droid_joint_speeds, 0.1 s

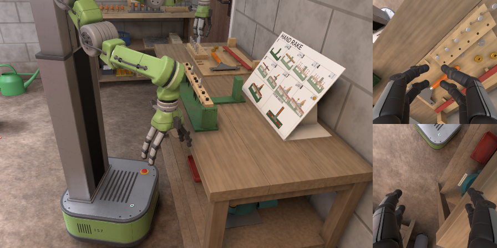R joints 35 -27 58 61 143 113 60, 368 -395 835, 0 0 -100, 67 74 0, 126, tips 18 -74 147, 18 74 147, -18 74 147, -18 -74 147. L joints 42 -15 72 47 49 -132 -109, 398 477 952, 0 -1 -100, 44 90 -1, 22, tips 19 19 147, 18 -19 147, -18 -19 147, -18 19 147. Torso joints 799. Base. Camera 495 -1123 1399, -8 84 -54, 99 12 4

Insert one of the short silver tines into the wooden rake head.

[0.00, 0.00, 0.00, 0.00, 0.00, 0.00, 0.00, 0.00, 0.000, 0.000, 0.000, 0.000, 0.000, 0.000, 0.000, 0.000, 0.000, 0.000, 0.000, 0.000, 0.04, 0.14, -0.45, 0.03, -0.29, 0.45, -0.33, 0.82, 0.000, 0.000, 0.000, 0.000, 0.000, 0.000, 0.000, 0.000, 0.000, 0.000, 0.000, 0.000, 0.000, 0.000, 0.000, 0.00]
